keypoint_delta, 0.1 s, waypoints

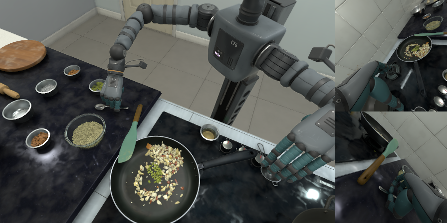R -188 623 469, -11 98 -19, -6 -20 -98, 0, tips 19 36 106, 21 53 109, 6 45 63, -11 43 56, -22 42 51. L 272 382 179, 0 100 0, 82 0 57, 96, tips 15 12 123, 21 -106 124, 4 -106 125, -13 -107 122, -28 -104 102. Camera 628, 2 80 59, 100 -3 0

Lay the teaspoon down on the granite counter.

R499501500502502503502500495t501505498i500493495m500499501r501500500l500500500 L500499500499501500499501500
